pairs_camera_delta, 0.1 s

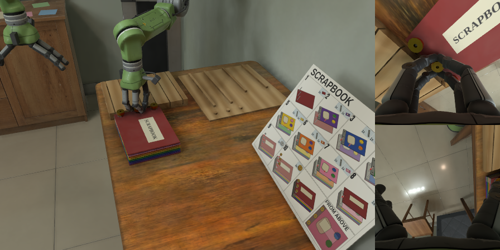R -491 -175 1011, 0 81 59, 100 -2 3, 126, tips 18 -100 127, 18 103 129, -18 101 129, -18 -103 128. L -170 -58 1085, 0 81 59, -37 55 -75, 0, tips 19 5 146, 18 -7 147, -18 -6 146, -18 6 147. Base. Camera 654, 0 -81 -59

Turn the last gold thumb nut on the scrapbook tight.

R: position x=+0 y=+0 z=+0 thumb thumb_x=+0 thumb_y=-1 thumb_z=-1 index index_x=+0 index_y=+0 index_z=+0 middle middle_x=+0 middle_y=+1 middle_z=+0 ring ring_x=+0 ring_y=+0 ring_z=+0 | L: position x=+0 y=+0 z=+0 rotation rx=+0.1 ry=+14.5 rz=+10.6 grip=+5 thumb thumb_x=-1 thumb_y=+9 thumb_z=+0 index index_x=+0 index_y=-6 index_z=-1 middle middle_x=+0 middle_y=-7 middle_z=+1 ring ring_x=+0 ring_y=+8 ring_z=+0 | base forward=+0 left=+0 turn_left=+0.0
